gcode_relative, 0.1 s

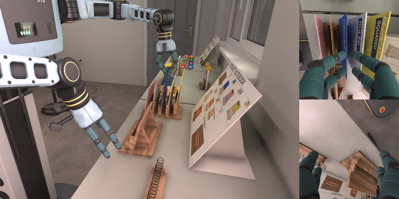R 367 -105 111, 25 28 -93, -75 66 0, 112, tips 19 -66 131, 19 66 131, -19 66 131, -19 -66 131. L 492 333 217, 14 0 -99, 99 1 14, 11, tips 19 14 131, 19 -13 131, -19 -13 131, -19 14 131. Base. Camera 603 -532 434, -20 90 -39, 97 23 1

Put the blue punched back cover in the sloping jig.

G4 P0
